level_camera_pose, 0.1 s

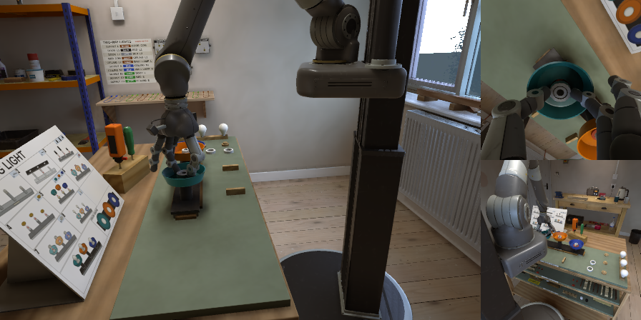R -174 339 839, 0 100 0, -80 0 60, 36, tips 0 -32 175, 30 95 176, 0 28 178, -30 94 176. Base. Camera 476, -1 35 94, 100 3 0
R456585460500600500420500560036t500500500i500500500m500500500r500500500 B500500500

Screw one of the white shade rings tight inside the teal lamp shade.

R457585460500600500420500560021t500511497m500484495r500501500
